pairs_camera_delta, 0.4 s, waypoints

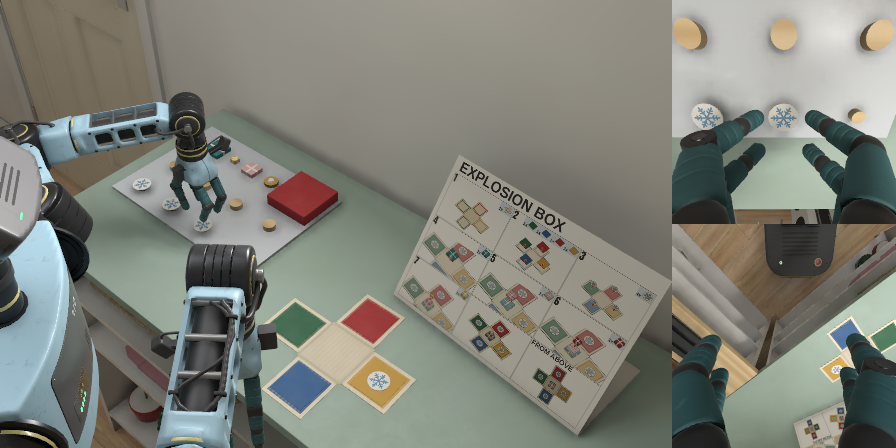R -123 216 980, 0 73 68, -15 -67 72, 112, tips 19 -66 131, 19 66 131, -19 66 131, -19 -66 131. L -275 -38 1576, 0 74 68, 75 45 -49, 37, tips 19 27 131, 19 -26 131, -19 -27 131, -19 27 131. Base. Camera 1121, 0 -73 -68

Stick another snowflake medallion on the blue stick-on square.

R: position x=+0 y=+0 z=+0 rotation rx=+0.1 ry=+0.0 rz=+0.0 | L: position x=-2 y=+36 z=+29 rotation rx=+0.4 ry=+0.0 rz=+0.0 grip=-1 index index_x=+0 index_y=+0 index_z=+0 middle middle_x=+0 middle_y=+0 middle_z=+0 ring ring_x=+0 ring_y=+0 ring_z=+0 | base forward=+0 left=+0 turn_left=+0.0
